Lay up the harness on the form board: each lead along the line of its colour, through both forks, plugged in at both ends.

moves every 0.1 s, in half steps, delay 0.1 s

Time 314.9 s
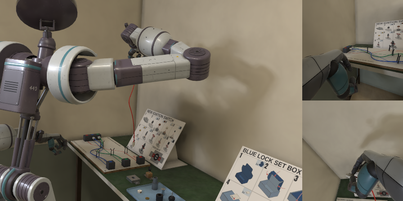C510 R481519703463566565591510541001t525542634i528571636m509556578e551513576 L376667707556583503468525409010t524463634i526421636m509446593e262624594

hold
hold
hold
hold
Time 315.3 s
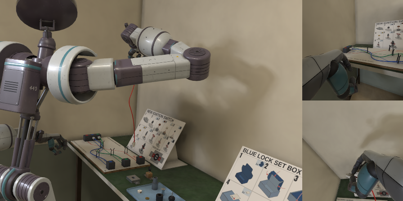C510 R481519703463566565591510541001t525542634i528571636m509556578e551513576 L376667707556583503468525409010t524463634i526421636m509446593e262624594

hold
hold
hold
hold
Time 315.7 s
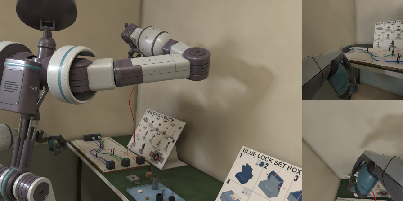C510 R481519703463566565591510541001t525542634i528571636m509556578e551513576 L376667707556583503468525409010t524463634i526421636m509446593e262624594

hold
hold
hold
hold
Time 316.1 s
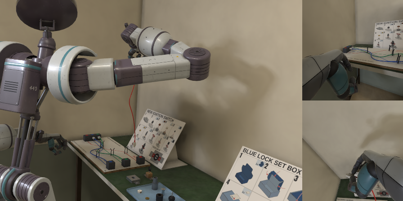C510 R481519703463566565591510541001t525542634i528571636m509556578e551513576 L376667707556583503468525409010t524463634i526421636m509446593e262624594

hold
hold
hold
hold
